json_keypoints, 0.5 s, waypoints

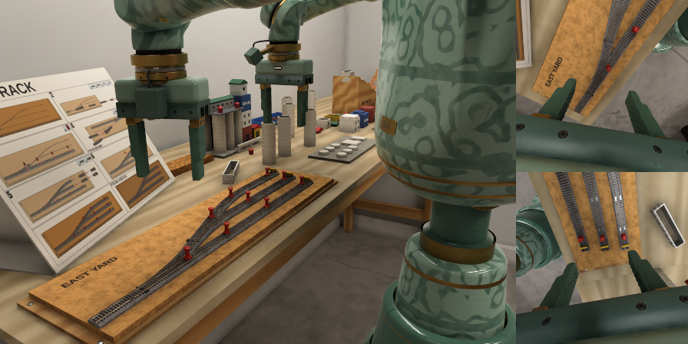R 285 -208 142, 0 0 -100, 78 -63 0, 70. L 496 101 144, 0 0 -100, -94 33 -1, 70. Base. Camera 434 662 318, -10 -94 -31, -99 11 -3
{"right": {"points": [285.0, -208.7, 261.9, 250.1, -179.8, 141.9, 320.2, -236.8, 141.8]}, "left": {"points": [495.3, 101.4, 264.0, 453.3, 115.8, 143.8, 538.2, 85.8, 144.2]}, "base": [0.0, 0.0, 0.000]}

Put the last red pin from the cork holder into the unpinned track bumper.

{"done": true}
